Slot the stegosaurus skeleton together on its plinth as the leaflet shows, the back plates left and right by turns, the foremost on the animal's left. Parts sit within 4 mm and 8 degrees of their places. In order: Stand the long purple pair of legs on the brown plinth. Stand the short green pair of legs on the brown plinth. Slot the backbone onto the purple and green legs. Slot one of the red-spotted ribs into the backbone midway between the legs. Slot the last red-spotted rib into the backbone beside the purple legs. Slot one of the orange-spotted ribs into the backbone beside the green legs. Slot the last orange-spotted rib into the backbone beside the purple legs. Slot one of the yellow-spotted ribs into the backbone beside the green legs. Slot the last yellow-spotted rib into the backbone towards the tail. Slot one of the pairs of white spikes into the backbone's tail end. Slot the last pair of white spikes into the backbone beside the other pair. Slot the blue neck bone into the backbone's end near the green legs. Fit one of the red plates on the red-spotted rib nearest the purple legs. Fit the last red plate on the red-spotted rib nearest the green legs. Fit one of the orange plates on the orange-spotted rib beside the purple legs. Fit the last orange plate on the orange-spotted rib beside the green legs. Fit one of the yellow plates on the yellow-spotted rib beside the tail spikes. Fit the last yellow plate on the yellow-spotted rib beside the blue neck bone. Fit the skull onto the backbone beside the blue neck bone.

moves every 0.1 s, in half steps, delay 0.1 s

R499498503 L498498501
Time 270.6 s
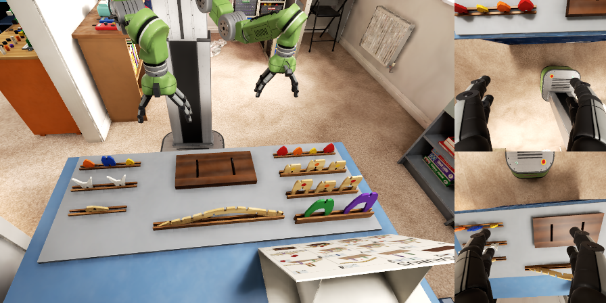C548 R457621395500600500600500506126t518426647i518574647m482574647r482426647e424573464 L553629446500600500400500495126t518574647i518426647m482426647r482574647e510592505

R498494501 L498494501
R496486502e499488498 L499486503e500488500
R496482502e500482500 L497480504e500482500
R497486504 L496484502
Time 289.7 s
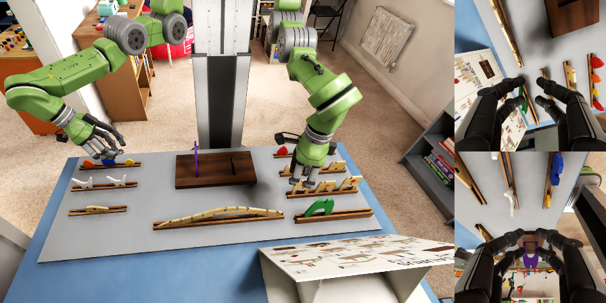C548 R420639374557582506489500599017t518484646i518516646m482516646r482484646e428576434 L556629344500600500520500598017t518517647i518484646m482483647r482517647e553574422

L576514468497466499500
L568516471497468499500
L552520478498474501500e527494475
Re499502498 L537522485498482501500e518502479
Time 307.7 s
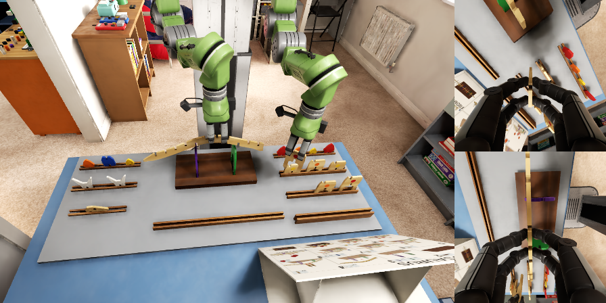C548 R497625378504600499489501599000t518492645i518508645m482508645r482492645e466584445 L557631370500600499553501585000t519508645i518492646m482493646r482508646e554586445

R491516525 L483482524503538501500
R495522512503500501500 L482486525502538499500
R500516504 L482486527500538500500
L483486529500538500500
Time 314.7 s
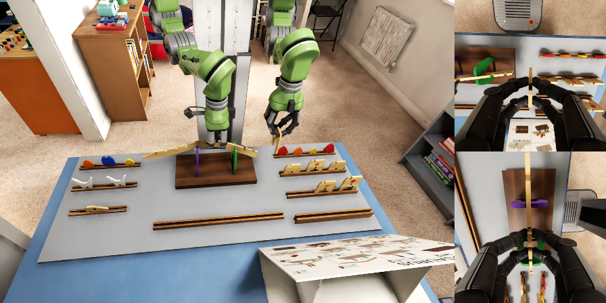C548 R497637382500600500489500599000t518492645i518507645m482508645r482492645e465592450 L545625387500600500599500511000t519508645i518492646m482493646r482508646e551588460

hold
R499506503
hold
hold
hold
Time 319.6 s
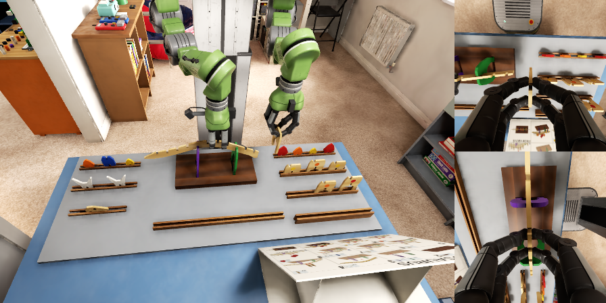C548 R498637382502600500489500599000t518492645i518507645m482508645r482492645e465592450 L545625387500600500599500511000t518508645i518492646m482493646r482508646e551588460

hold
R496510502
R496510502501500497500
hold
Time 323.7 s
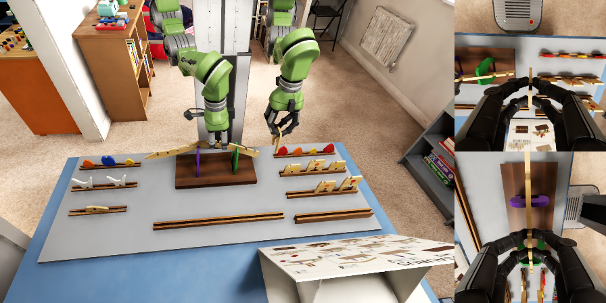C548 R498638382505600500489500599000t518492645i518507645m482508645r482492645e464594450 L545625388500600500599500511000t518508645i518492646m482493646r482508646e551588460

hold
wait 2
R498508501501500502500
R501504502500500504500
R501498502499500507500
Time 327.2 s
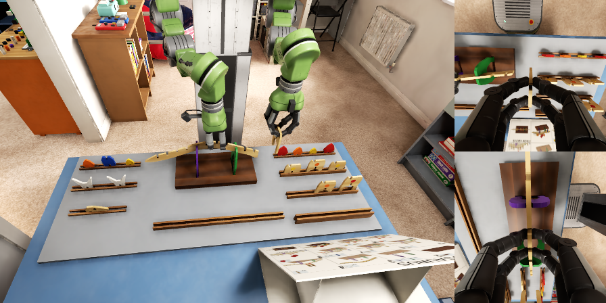C548 R497638382507600500489500599000t518492645i518508645m482508645r482492645e463594451 L545625387500600500599500511000t518508645i518493645m482493646r482508646e551588460

R494508501501500497500
R491510500502500495500
R489510501502500495500
R489510501500500496500
R492510502
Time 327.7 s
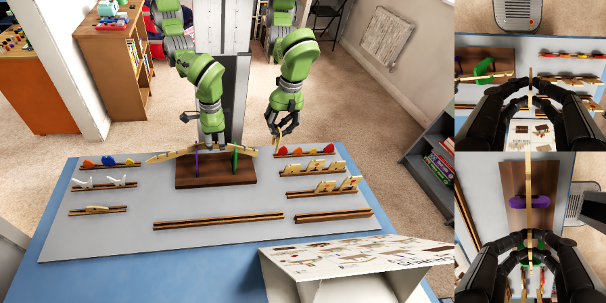C548 R496639382510599501489500599000t518492645i518508645m482508645r482492645e463595451 L545625388500600500599500511000t518508645i518493645m482493646r482508646e551588460

hold
R496508502502500499500
hold
hold
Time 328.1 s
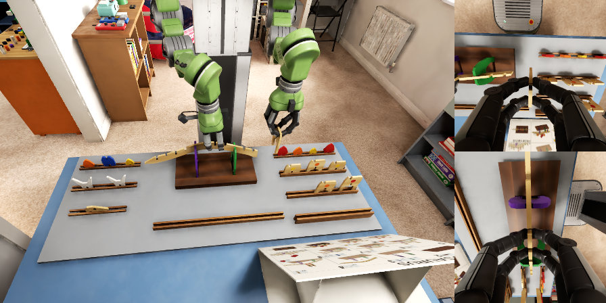C548 R496639382511599501489501599000t518492645i518508645m482508645r482492645e462595451 L545625388500600500599500511000t518508645i518493645m482493646r482508646e551588460

R496504502t500512494i500481490m500481490r500519490
R496500502t500499500i500499500m500499500r500501500
R496500502i500501500m500501500r500499500
R496500502t500499500i500501500m500501500r500499500
R497500504t500499500i500501500m500501500r500499500 L494494501
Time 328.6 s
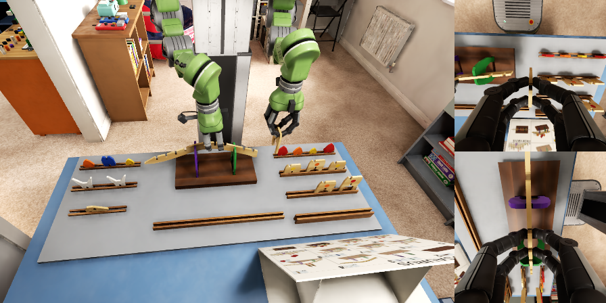C548 R495639382512599501489500599003t518490645i518510646m482510646r482490646e462595451 L545625387500600500599500511000t518508645i518493645m482493646r482508646e551588460

R499496503t500498500i500501500m500501500r500498500 L485488501
R496480502i500501499m500501499 L469482500e492492488
R491464500499500498500r500499499 L452478498e487492484
R473458500501500493500i500502500m500502500r500498500e492498493 L430476496e481482481
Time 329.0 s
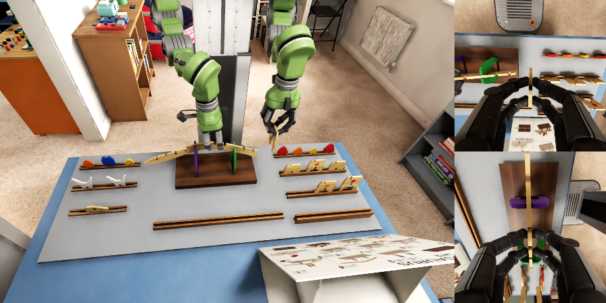C548 R495636382512599501489500599006t518488645i518511645m482511646r482489646e462594451 L541623387500600500599500511000t518508645i518493645m482493646r482508646e550586460

R454462499503500487500t500499500i500503500m500503500r500497500 L414476495e474480475
R429478494502500478500t500497501i500504501m500504501r500496501 L402480494501500502500
R407492490502500474500t500496501i500504501m500504501 L399480492501500502500
R392516491505500470500r500497501 L399488492
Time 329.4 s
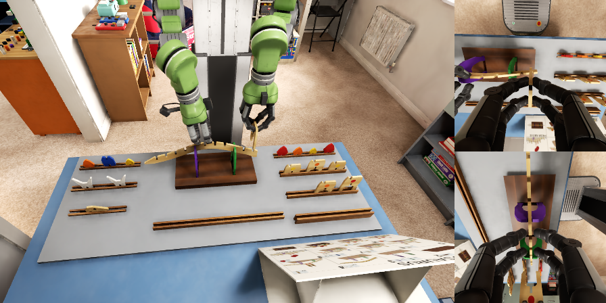C548 R484630381523597502489500599011t518487646i518514646m482514646r482486646e459593451 L523618385500600500599500511000t518508645i518493645m482493646r482508646e545583455

R387526491504500469500 L400494493
R387538491503500467500t500498500i500501500m500501500 L409504493
R387546491501500468500m500501500r500499500 L421510496
R389552490502500470500i500501500 L442516496
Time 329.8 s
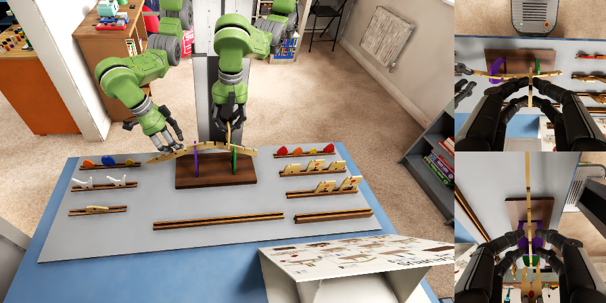C548 R462636378545589505489500599016t518484646i518516646m482516646r482484647e451594450 L503618383500600501599500511000t518508645i518493645m482493646r482508646e537579449

R399552492503500471500 L461520498
R418550493502502478500 L479520499
R439548496502502486500 L492518502
R468540499501500493500
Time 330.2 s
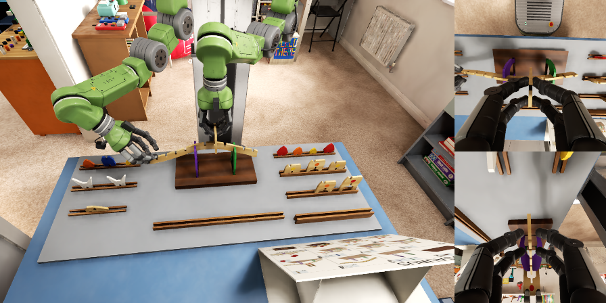C548 R442647376562578507489500599018t518483646i518517646m482517646r482483647e440594442 L495622382500600501599500511000t518508645i518493645m482493646r482508646e532581447

R490530503499500498500 L505502504
R506520503498500501500
R511514503
hold
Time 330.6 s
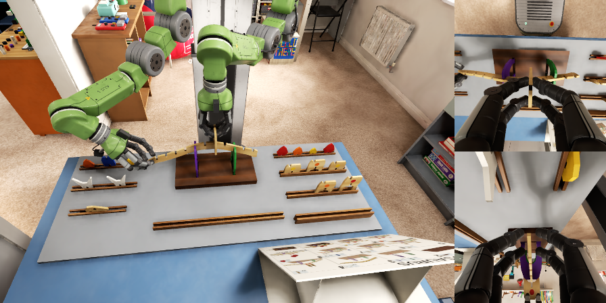C548 R440653376564577507489500599018t518483646i518517646m482517646r482483647e437596439 L495623383500600500599500511000t518508645i518493645m482493646r482508646e533582447

R504502503500500500500
hold
L501500502
hold
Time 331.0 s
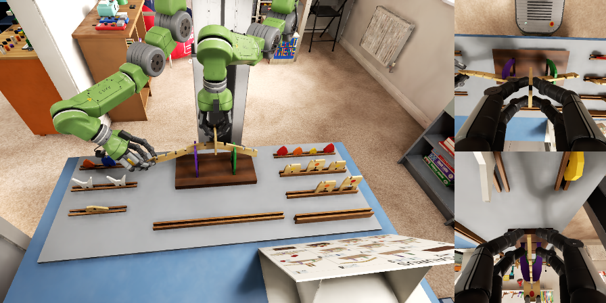C548 R441653376564576507489500599018t518483646i518517646m482517646r482483647e437597439 L495623383500600501599500511000t518508645i518493645m482493646r482508646e532582447

hold
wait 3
R504498503 L504498503
hold
hold
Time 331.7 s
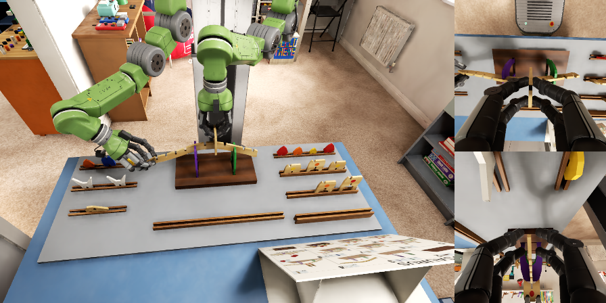C548 R441653376564577507489500599018t518483646i518517646m482517646r482483647e437597440 L496623383500600500599500511000t518508645i518493645m482493646r482508646e533582447

hold
hold
R501498502
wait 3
L501500502
L501504502
L501508502
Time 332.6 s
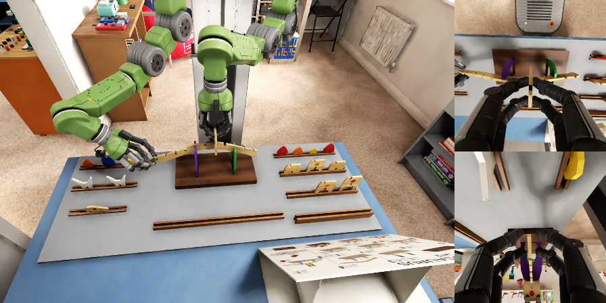C548 R441653376564577507489500599018t518483646i518517646m482517646r482483647e437597439 L496623383500600501599500511000t518508645i518493645m482493646r482508646e533582447

L502514504
L502516504
L502516504
L501514502
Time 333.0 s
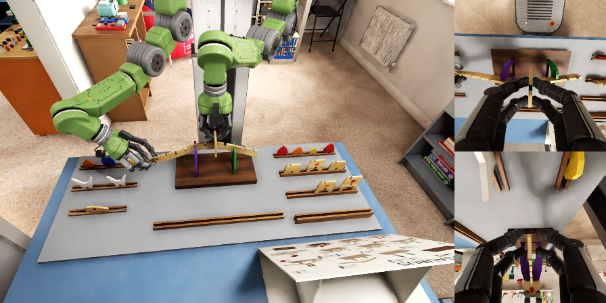C548 R441653376564577507489500599018t518483646i518517646m482517646r482483647e437597439 L495626383499600500599500511000t518508645i518493645m482493646r482508645e533584447

L501512502
L503510501
L504510503
L504512503
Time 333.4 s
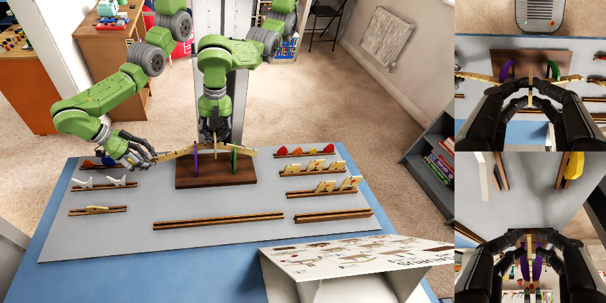C548 R441653376564577507489500599018t518483646i518517646m482517646r482483647e437597439 L495628383500600500599500511000t518508645i518493645m482493646r482508645e533585447

L502514504
L501516502
L502516504
L504512503
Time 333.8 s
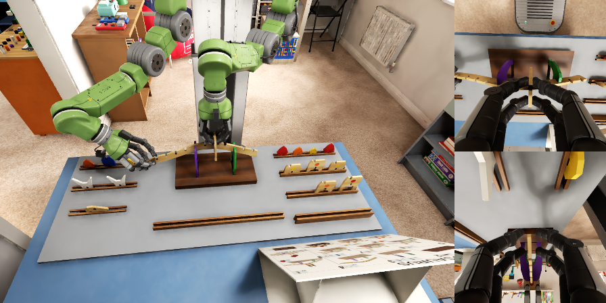C548 R441653376564577507489500599018t518483646i518517646m482517646r482483647e437597439 L495631383500600500599500511000t518508645i518493645m482493646r482508645e533587448

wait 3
Lt500477487i500534477r500464475
hold
hold
R504502500 L501502502t500488494i500519490m500521489r500480489
R506506499t500502500i500498500m500498500r500503500 L501500502t499500500i500501500m500501500r500499500
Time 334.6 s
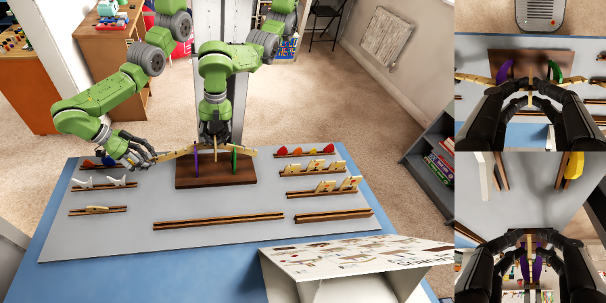C548 R441653376564577507489500599018t518483646i518517646m482517646r482483647e437597439 L495631383499600500599501511000t518508645i518493645m482493646r482508645e533587448

R507504501t500504500i500496500m500495500r500505500 Lt500501500i500499500m500499500r500501500
R505500502r500505500 L504500503t500501500i500499500m500499500r500501500
Rt500504500i500496500m500495500r500505500 L504500503t500501499i500498499m500498499r500501499
Rt500504500i500496500m500495500r500505500 L504496503t500502500i500498500m500498500r500502500
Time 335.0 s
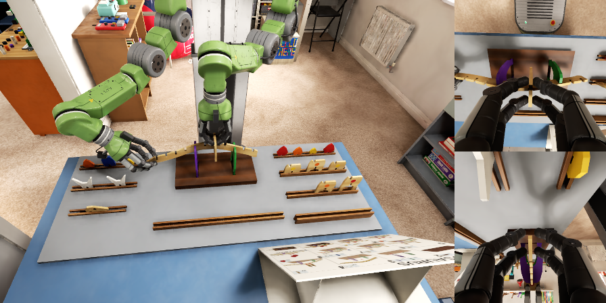C548 R442654376564577507489500599012t518486646i518514646m482513647r482487647e438598439 L495631383499600500599500511004t518510646i518490646m482491647r482510646e533587448

R501498502t500504500i500496500m500495500r500505500 L504486503t500503500i500498500m500498500r500502500
Rt500504500i500496500m500495500r500506500 L510474502500504500500t500502500
Rt500504500i500496500m500500499r500501499 L522468500500508500500t500500499
Rt500504500i500496500m500500499 L538466496500514500500t500501500i500497500m500498500r500502500
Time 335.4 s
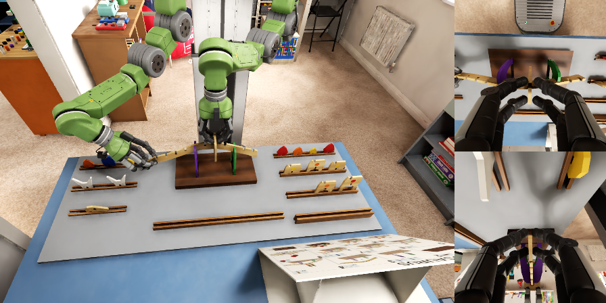C548 R442654376564576507489500599003t518491646i518510646m482510647r482491647e438598439 L496629383500600501600500510009t518513646i518488646m482488646r482512646e533586448

Rt500504500i500495500r500500499 L558472490500522500500t500503501i500496500m500495500r500503500
Rt500504498i500492496m500488496r500512495 L577478487500530500500r500504500
Rt500513492i500479488m500475488r500525487 L589486485500534500500t500503501
Rt500508495i500487493m500483493r500517493 L593488483500536500500i500498501r500502501
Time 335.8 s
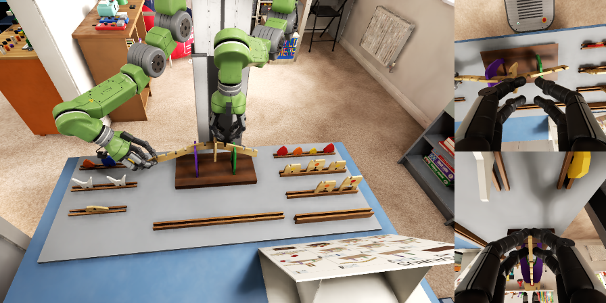C548 R442654376564576507489500599000t518494647i518507647m482510647r482491647e438598439 L507623380499600501600501495014t518515646i518485646m482485647r482515646e537584448

Rt500501499i500498499m500494498r500507498 L594496485500538500500
Rt500510495i500485492m500481491r500520491 L593500483500538500500e530504493
Rt500519489i500472482m500468480r500533480 L594506485499538498500e529502494
Rt500524485i500467476m500462474r500539473 L594508485499538498500e529502494
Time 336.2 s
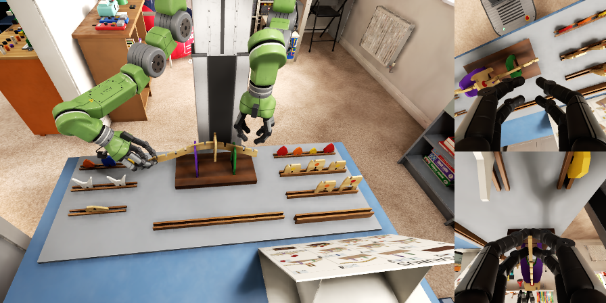C548 R442654376564576507489500599000t518494645i518505645m482509647r482492647e438598439 L526622377499600501595501469017t518516646i518483647m482483647r482517647e544585447

L595512484499538498500e529506492
Rm500462474 L595512484499538498500e528504490
L594516485499536498500e530500489
L594516485500538500500e529500487
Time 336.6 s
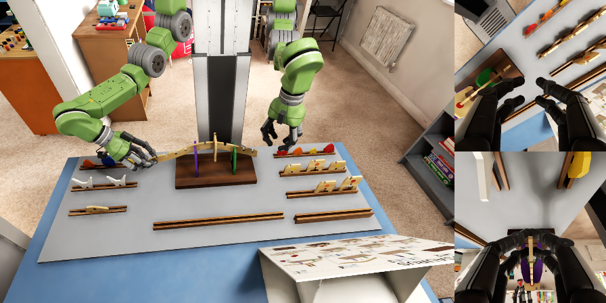C548 R442654376564576507489500599000t518495645i518504644m482509646r482493646e438598439 L545625373499600501583501444018t518516646i518483647m482483647r482517647e550585446

L594518485498538501500e530504484
L595520484497538499500
L593520483497538499500
L593520483499538498500
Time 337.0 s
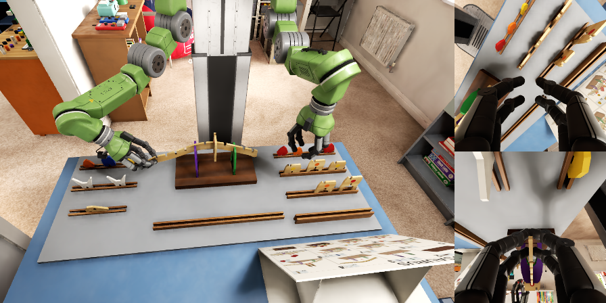C548 R442654376564577507489500599000t518495645i518504645m482509646r482493646e438598439 L565629369499600501565501424018t518516646i518483647m482483647r482517647e557586443

L594520485499538498500
L594522485497538499500
L593522483497538499500
L591524484499538498500
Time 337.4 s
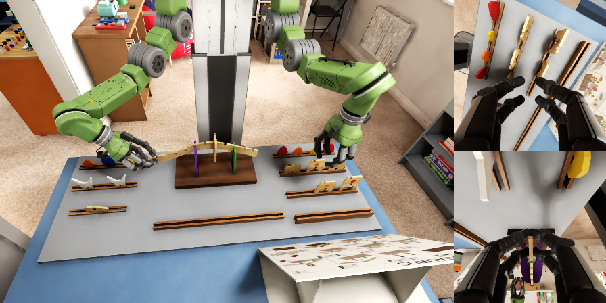C548 R442654376564577507489500599000t518495645i518504645m482509646r482493646e438598439 L584633366499600501543501410018t518516646i518483647m482483647r482517647e565589438

L585524485499536498500
L577524487497532499500
Rr500537474 L561524491496524497500
L540526495496516497500
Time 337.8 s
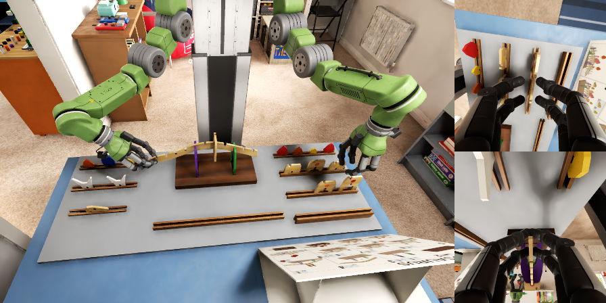C548 R442654376564577507489500599000t518495645i518504645m482509646r482493646e438598440 L602639362499600501519501402018t518516646i518483647m482483647r482517647e574590432

L521524498499510498500
L509518500
L501510502
hold
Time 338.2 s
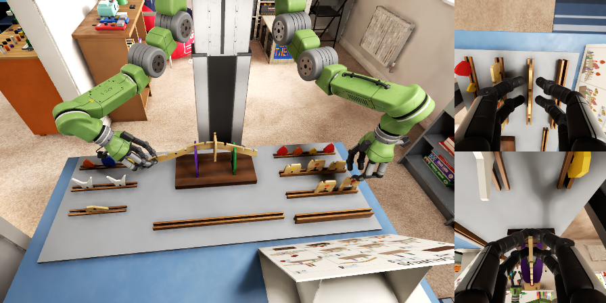C548 R442654376564577507489500599000t518495645i518504645m482509646r482493646e438598440 L608644361500600501511501401018t518516646i518483647m482483647r482517647e576592431

Le497506499
hold
hold
hold
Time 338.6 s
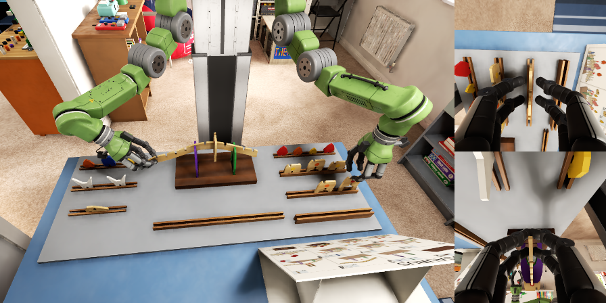C548 R442654376564577507489500599000t518495645i518504645m482509646r482493646e438598440 L608644361500600500511500401018t518516646i518483647m482483647r482517647e576593431

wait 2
L498506501
L496514500
L494522501
L497524504t500498500i500504500m500503500r500497500
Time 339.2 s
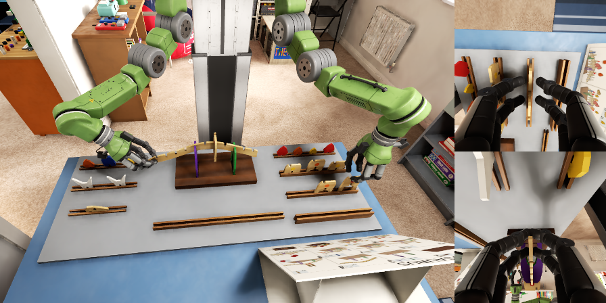C548 R442654376564577507489500599000t518495645i518504645m482509646r482493646e438598439 L607646361500600500511500401018t518516646i518483647m482483647r482517647e576593431

L500520504t500495500i500506500m500505500r500494500
L501512502m500505500
Lt500495500i500506500m500505500r500494500
Lt500495500i500506500m500505500r500494500
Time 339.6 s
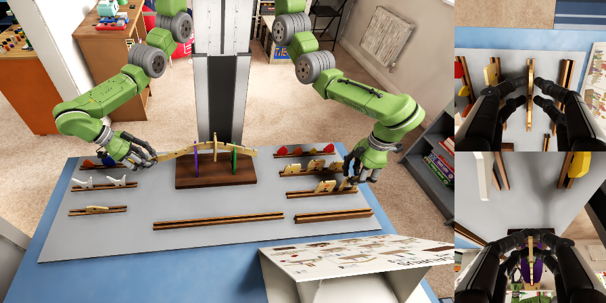C548 R442654376564577507489500599000t518495645i518504645m482508646r482493646e438598440 L607650361500600500511500401009t518512646i518487647m482487647r482513647e576595431

Lt500495500i500506500m500505500r500494500
Lt501500500i500501499m500505500r500497499
Lt500491495i500516492m500515493r500485492
L501496502t500481489i500530482m500528483r500471482
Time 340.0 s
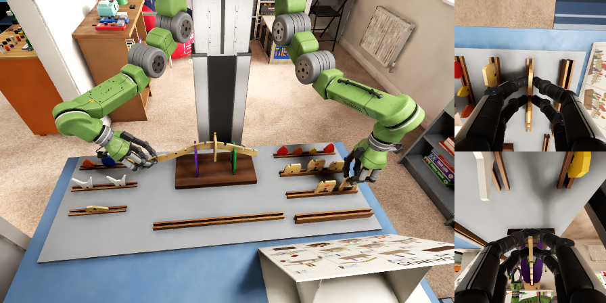C548 R442654376564576507489500599000t518495645i518504645m482508646r482493646e438598439 L607650361500600500511500401003t518510647i518490648m482490648r482509648e576595431

L501482502t500473483i500538473m500537473r500462473
L499464503t500474484i500537474m500536475
L496446502
L489434501500496500500t500475485m500535476
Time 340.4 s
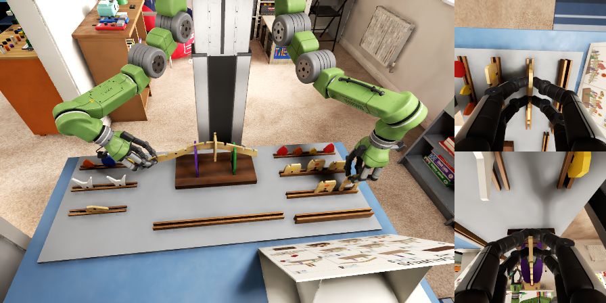C548 R442654376564577507489500599000t518495645i518504645m482509646r482493646e438598439 L607647361500600500511500401000t518508646i518493646m482492646r482508646e576594431

L472426499500488500500
L452426498500480500500
L426426496500472500500
L405430495501464502500
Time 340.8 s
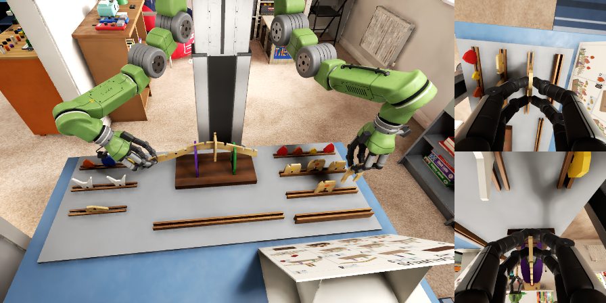C548 R442654376564577507489500599000t518495645i518504645m482509646r482493646e438598439 L602633360500600500518499402000t518508646i518493646m482492646r482507646e574588431

L391434494501458502500
L385438494501454502500
L382444498501454502500
L380448504501454502500
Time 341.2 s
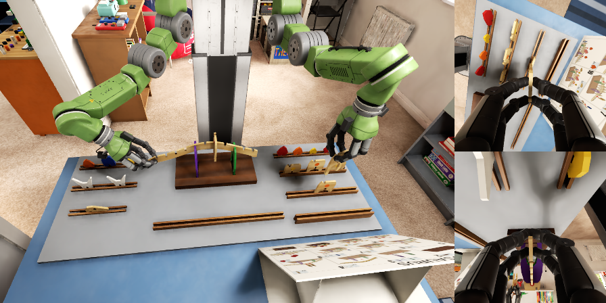C548 R442654376564576507489500599000t518495645i518504645m482509646r482493646e438598439 L581619359501600499545499411000t518508646i518493646m482492646r482507646e564579432

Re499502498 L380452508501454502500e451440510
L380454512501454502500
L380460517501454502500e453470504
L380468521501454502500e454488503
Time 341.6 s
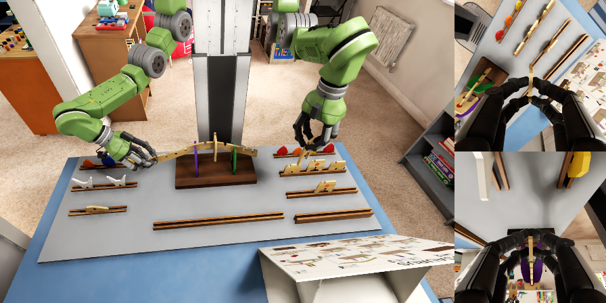C548 R442654376564576507489500599000t518495645i518504645m482509646r482493646e438598439 L556609360501600499572499430000t518508646i518493646m482492646r482507646e554567434

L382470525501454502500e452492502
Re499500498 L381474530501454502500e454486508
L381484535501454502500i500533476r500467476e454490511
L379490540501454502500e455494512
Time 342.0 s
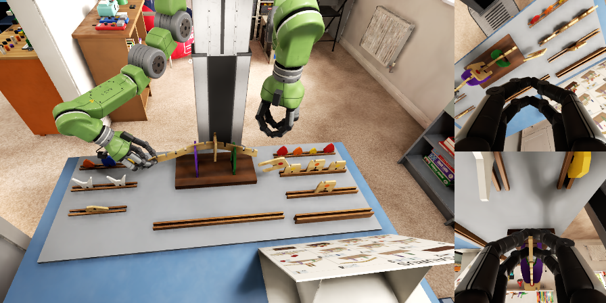C548 R442654376564576507489500599000t518495645i518504645m482509646r482493646e438599440 L531603364501600500590499457000t518505645i518496645m482495645r482504645e544565436

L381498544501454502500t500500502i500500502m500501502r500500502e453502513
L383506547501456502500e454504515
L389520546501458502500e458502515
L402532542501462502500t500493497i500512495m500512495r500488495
